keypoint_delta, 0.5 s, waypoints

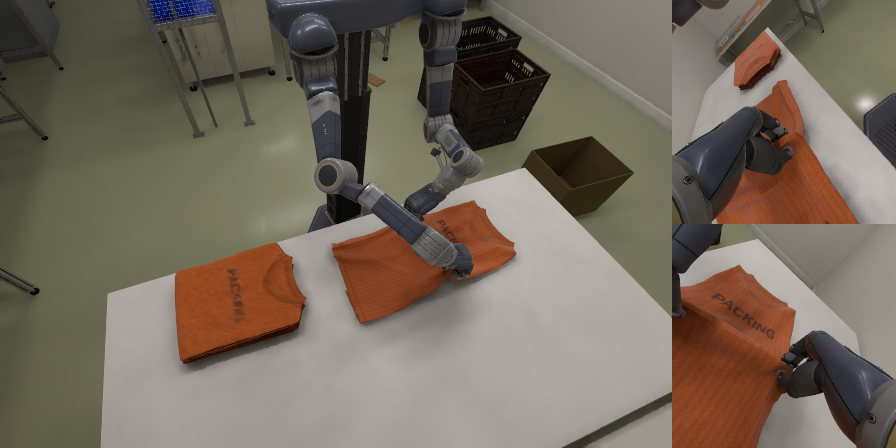R 312 852 452, 0 100 0, 94 0 35, 1, tips 16 44 122, 19 61 126, 3 59 126, -13 53 122, -28 55 110. L 241 852 639, 0 100 0, 93 0 36, 3, tips 17 -43 122, 22 -62 126, 5 -60 125, -13 -57 122, -28 -57 110. Base. Camera 1748, -1 81 58, 100 1 0

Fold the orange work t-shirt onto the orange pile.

R499463500505501501497501498t504527485i501478491m502488495r500499500l500499500 L500464500496499499504499502t502473486i498523491m500511496r500504499l501501500 B500500500
